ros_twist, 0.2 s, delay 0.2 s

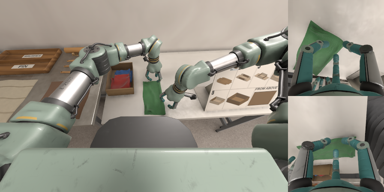R 376 -142 857, 11 10 -99, -71 70 -1, 33, tips 0 -24 146, 22 13 147, -21 12 146. L 567 -79 850, 1 -13 -99, 92 -38 6, 41, tips 0 29 147, 25 -14 147, -25 -14 147. Base. Head 0 57. Camera 97 -2 1351, 54 0 -84, 0 -100 0

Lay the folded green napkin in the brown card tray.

right_twist: {linear: {x: 0.092, y: -0.008, z: 0.039}, angular: {x: -0.01, y: 0.02, z: 0.48}}
right_gripper: {position: 0.033}
right_thumb: {thumb_x: 0.000, thumb_y: 0.000, thumb_z: 0.000}
right_index: {index_x: 0.000, index_y: 0.000, index_z: 0.000}
right_middle: {middle_x: 0.000, middle_y: 0.000, middle_z: 0.000}
left_twist: {linear: {x: -0.014, y: 0.082, z: 0.017}, angular: {x: 0.20, y: 0.05, z: 0.10}}
left_gripper: {position: 0.042}
left_thumb: {thumb_x: 0.000, thumb_y: 0.000, thumb_z: 0.000}
left_index: {index_x: 0.000, index_y: 0.000, index_z: 0.000}
left_middle: {middle_x: 0.000, middle_y: 0.000, middle_z: 0.000}
cmd_vel: {linear: {x: 0.000, y: 0.000}, angular: {z: 0.00}}
head: {pan: 0.00, tilt: 0.00}
